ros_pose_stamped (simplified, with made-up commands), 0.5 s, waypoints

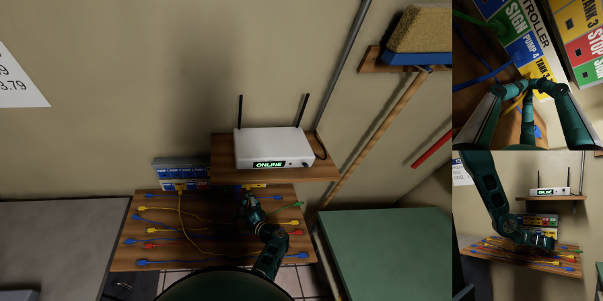R 558 -119 953, 99 8 -9, 11 -86 49, 0, tips 0 -7 153, 9 5 152, -6 3 153. Base. Camera 102 -3 1733, 69 -2 -73, -3 -100 0
pose: {position: {x: 0.5578, y: -0.1185, z: 0.9532}, orientation: {x: 0.706, y: 0.217, z: 0.657, w: 0.148}}
gripper: {position: 0.0000}
thumb: {thumb_x: 0.0000, thumb_y: -0.0072, thumb_z: 0.1535}
index: {index_x: 0.0094, index_y: 0.0054, index_z: 0.1518}
middle: {middle_x: -0.0060, middle_y: 0.0035, middle_z: 0.1535}
base: {forward: 0.0000, left: 0.0000, turn_left: 0.000}

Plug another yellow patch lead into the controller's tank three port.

pose: {position: {x: 0.5580, y: -0.1201, z: 0.9553}, orientation: {x: 0.705, y: 0.218, z: 0.658, w: 0.151}}
thumb: {thumb_x: 0.0000, thumb_y: -0.0016, thumb_z: 0.1499}
index: {index_x: 0.0034, index_y: 0.0025, index_z: 0.1492}
middle: {middle_x: 0.0005, middle_y: 0.0000, middle_z: 0.1489}
base: {forward: 0.0004, left: 0.0000, turn_left: 0.001}
